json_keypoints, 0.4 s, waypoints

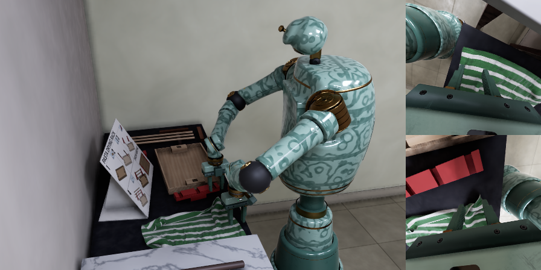R 389 -100 84, -1 0 -100, -95 -31 1, 40. L 316 139 84, 1 1 -100, 94 35 1, 40. Base. Camera 401 1386 1002, 2 -91 -41, -100 -1 -3
{"right": {"points": [390.3, -100.4, 203.7, 417.9, -90.9, 83.5, 361.0, -109.2, 83.9]}, "left": {"points": [314.7, 137.8, 203.5, 343.7, 149.3, 83.8, 287.3, 128.0, 83.3]}, "base": [0.0, 0.0, 0.000]}

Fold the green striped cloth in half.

{"right": {"points": [370.7, -88.6, 154.9, 399.0, -78.1, 35.0, 342.9, -98.7, 34.8]}, "left": {"points": [287.3, 144.3, 154.7, 313.6, 162.5, 35.2, 263.9, 128.3, 34.3]}, "base": [0.0, 0.1, 0.000]}
